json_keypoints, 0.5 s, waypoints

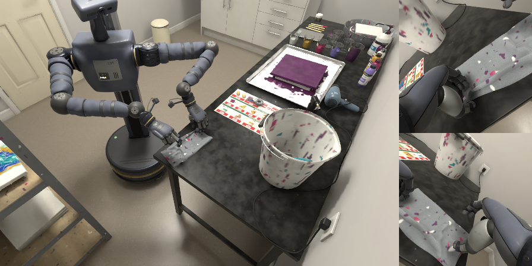R 509 307 89, 13 29 -95, 59 75 31, 63, tips 15 8 125, 24 85 126, 6 86 125, -10 41 66, -22 39 59. L 374 434 22, 1 1 -100, -79 -62 -1, 36, tips 15 -21 124, 21 -72 125, 4 -72 125, -12 -73 122, -27 -75 109. Camera 1177 351 898, -66 8 -75, 12 99 0
{"right": {"points": [493.3, 272.3, 203.2, 484.6, 275.6, 76.6, 533.6, 337.6, 102.0], "thumb": [15.2, 7.8, 124.5], "index": [23.8, 85.2, 125.6], "middle": [6.2, 86.3, 125.3], "ring": [-9.7, 40.7, 66.2], "little": [-21.6, 39.2, 59.2]}, "left": {"points": [372.6, 433.8, 141.8, 351.4, 417.1, 21.5, 395.7, 451.8, 22.1], "thumb": [15.2, -21.1, 124.4], "index": [21.0, -72.5, 125.3], "middle": [4.0, -72.5, 125.5], "ring": [-12.5, -72.5, 121.6], "little": [-27.3, -74.6, 109.0]}}

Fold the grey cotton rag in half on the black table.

{"right": {"points": [493.3, 272.4, 203.2, 484.5, 275.6, 76.6, 533.7, 337.7, 102.0], "thumb": [15.0, 7.8, 124.5], "index": [23.7, 85.4, 125.6], "middle": [6.1, 85.7, 125.4], "ring": [-9.7, 40.7, 66.4], "little": [-21.1, 39.3, 58.3]}, "left": {"points": [374.7, 433.4, 140.4, 357.6, 419.8, 20.2, 393.9, 448.3, 20.7], "thumb": [15.2, -26.1, 124.4], "index": [21.0, -67.5, 125.3], "middle": [4.0, -66.5, 125.5], "ring": [-12.5, -67.5, 121.6], "little": [-27.3, -69.6, 109.0]}}
